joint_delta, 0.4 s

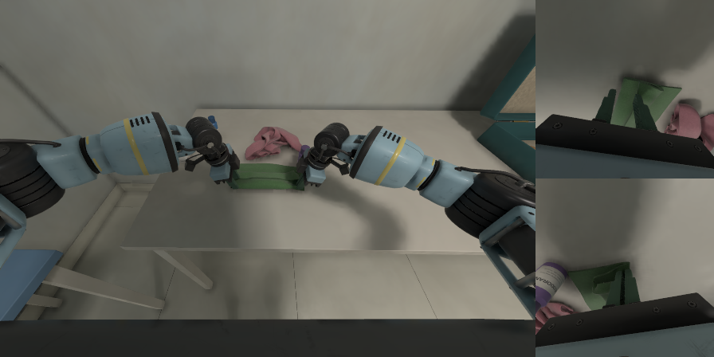R joints 99 29 -80 82 -101 75 -38, 584 -113 22, 8 24 -97, -100 2 -7, 4. L joints 112 30 -96 86 -94 65 -33, 584 108 43, 13 -22 -97, 99 2 13, 31. Torso joints 399. Base. Head 0 49. Camera 194 0 501, 66 0 -75, 0 -100 0

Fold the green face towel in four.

R498499499497499499499496 L514508487553449496558511
